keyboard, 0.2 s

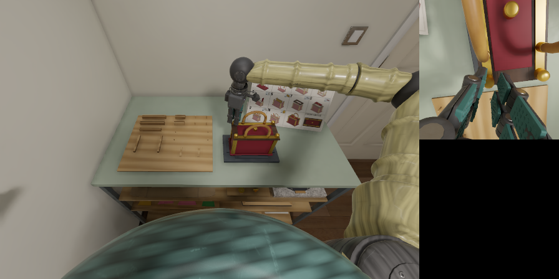R 111 544 563, -1 100 0, -41 -1 -91, 18. Base. Head -10 51. Camera 722, 0 78 63, 100 0 0

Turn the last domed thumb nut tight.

> d1 f1 i1 q22
